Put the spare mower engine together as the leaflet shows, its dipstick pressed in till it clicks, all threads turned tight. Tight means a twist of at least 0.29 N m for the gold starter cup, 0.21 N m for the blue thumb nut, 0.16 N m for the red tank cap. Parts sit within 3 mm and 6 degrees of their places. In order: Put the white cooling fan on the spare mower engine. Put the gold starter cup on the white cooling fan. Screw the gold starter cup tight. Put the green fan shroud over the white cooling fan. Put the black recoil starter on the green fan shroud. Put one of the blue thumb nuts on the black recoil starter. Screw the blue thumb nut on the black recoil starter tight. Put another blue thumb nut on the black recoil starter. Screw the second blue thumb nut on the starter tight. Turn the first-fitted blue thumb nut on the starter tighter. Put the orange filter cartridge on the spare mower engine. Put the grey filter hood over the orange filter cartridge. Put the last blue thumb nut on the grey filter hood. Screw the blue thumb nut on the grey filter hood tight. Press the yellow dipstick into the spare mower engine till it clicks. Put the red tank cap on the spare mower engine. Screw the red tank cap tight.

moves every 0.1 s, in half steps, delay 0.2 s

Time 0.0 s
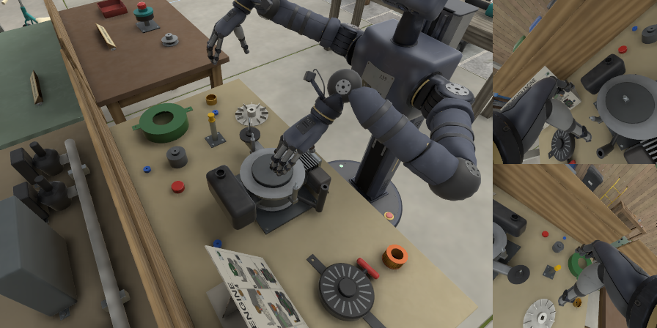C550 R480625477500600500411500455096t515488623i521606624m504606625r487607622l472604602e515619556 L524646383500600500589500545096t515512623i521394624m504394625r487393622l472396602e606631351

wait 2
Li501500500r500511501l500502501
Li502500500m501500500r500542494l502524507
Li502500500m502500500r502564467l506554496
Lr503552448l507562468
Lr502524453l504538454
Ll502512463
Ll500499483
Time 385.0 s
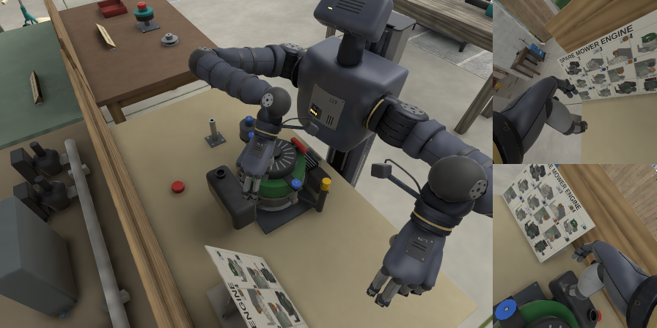C550 R498656369496600496452495413060t515509624i524584625m506584625r490541566l479539560e461617456 L557641303500600500557500582063t515492624i524415625m506415625r490460566l479461560e639635333

R417500554502500498500e471518579
R419512552e476524577
R422524548e481528572
R426534545502500498500e486528567
R428546543
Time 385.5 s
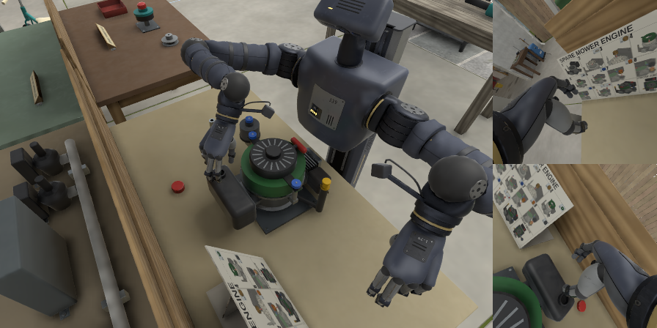C550 R474655384497600497452496412060t515509624i524585625m506584625r490541566l479539560e452622478 L557641303500600500557500582063t515492624i524415625m506415625r490460566l479461560e639635333

R430556544
R432562544
R433564542502502498500
R433564542
R433564542
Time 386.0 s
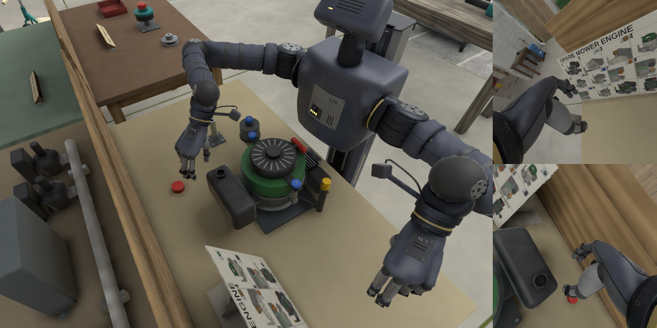C550 R454669396498600498452497412060t515509624i524585625m506584625r490541566l479539560e448632496 L557641303500600500557500582063t515492624i524415625m506415625r490460566l479461560e639635333

R433564542500500500500
R435564542500500498500e506524541
R437564541e507516533
R444562536e506522523
R462556524e504524513
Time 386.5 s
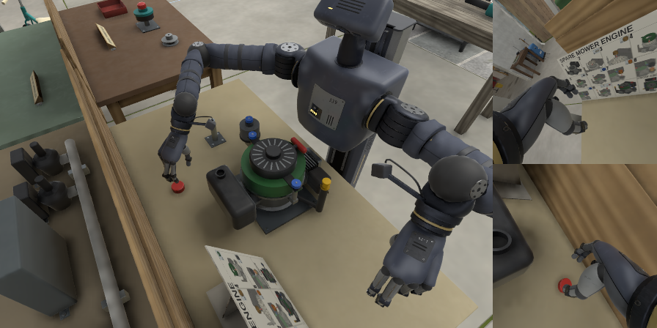C550 R435687407500600499451499413060t515509624i524585625m506584625r490541566l479539560e449641509 L557641303500600500557500582063t515492624i524415625m506415625r490460566l479461560e639635333

R480548513500500500500e503518509
R493534503
R498516500
R502506500
hold
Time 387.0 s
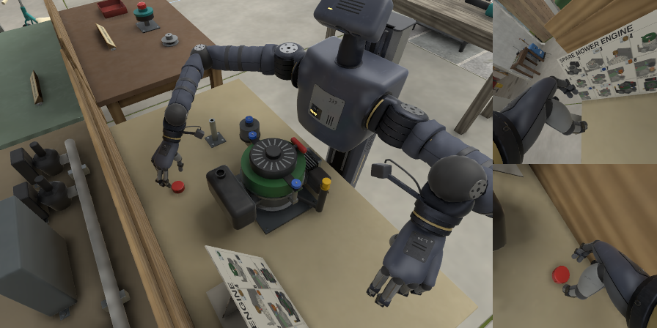C550 R426701413500600500451500413060t515509624i524585625m506584625r490541566l479539560e450646514 L557641303500600500557500582063t515492624i524415625m506415625r490460566l479461560e639635333

R500500500
hold
R500502500
R502520500
R504538501
R502540500
